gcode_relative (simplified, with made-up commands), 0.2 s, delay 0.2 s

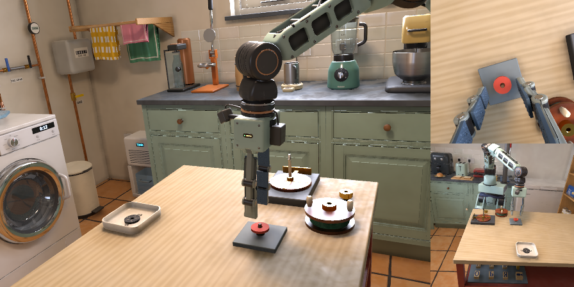R 523 347 85, 6 3 -100, 21 -98 -1, 52. Base. Camera 119 920 431, 63 -72 -30, -77 -63 -9

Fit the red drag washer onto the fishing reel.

G91 G1 X-0.3 Y-0.2 Z0.4 A-0.1 B0.2 C0.0 S52.3
